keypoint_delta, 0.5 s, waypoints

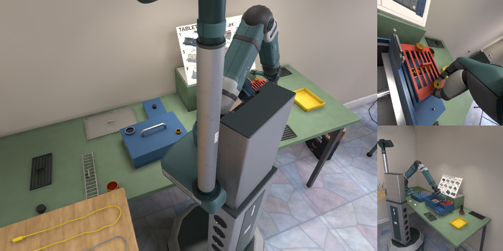R 412 801 1094, 2 100 -1, 59 -1 81, 12, tips 15 27 124, 16 64 126, 7 45 70. Base. Camera 960, -2 69 72, 100 3 0

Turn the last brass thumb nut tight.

R500499500502500504497500496t484504500i515496500m500500499 B500500500
